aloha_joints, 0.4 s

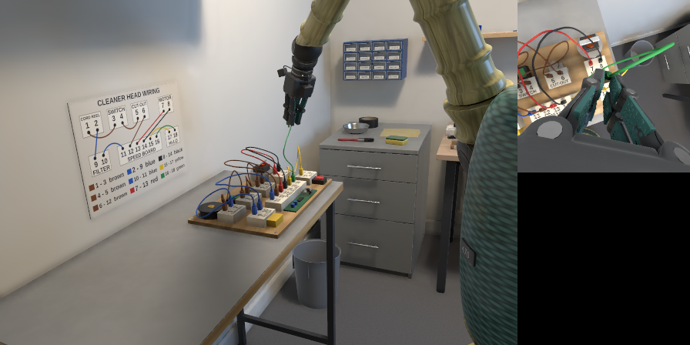R joints 157 -7 -56 119 37 -34 -20, 506 -650 240, 21 -33 -92, -83 -56 1, 11. Torso joints 475. Camera 500 701 499, 9 -95 -31, -100 -7 -6
[2.733, -0.120, -0.982, 2.077, 0.643, -0.596, -0.347, 0.10, 0.475]

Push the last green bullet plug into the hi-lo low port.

[2.889, 0.111, -0.976, 2.176, 0.743, -0.441, -1.017, 0.00, 0.475]
